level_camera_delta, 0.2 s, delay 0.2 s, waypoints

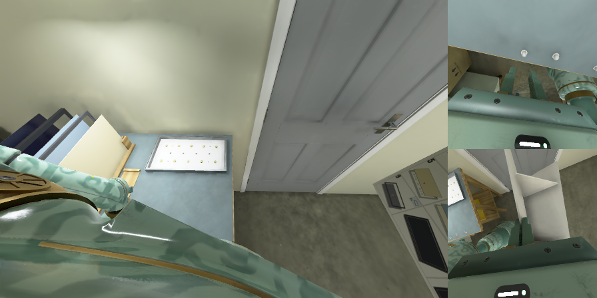R 544 222 35, -3 90 43, 99 9 -12, 3. L -331 615 105, 0 94 -34, 100 -1 -2, 28. Base. Head 22 51. Camera 679, 0 78 63, 100 0 0

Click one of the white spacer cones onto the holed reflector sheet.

R500499500500500500497 L499531504500499500500 B500500500
